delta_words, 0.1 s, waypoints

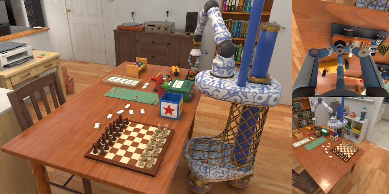R 424 656 1878, 0 100 1, -68 0 -73, 22, tips 0 -20 147, 16 9 147, -16 9 146. Base. Camera 760, 0 46 89, 100 0 0

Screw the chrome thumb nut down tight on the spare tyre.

R up 1 cw 18 close 1t500499500i501502500m504498500 B501500500
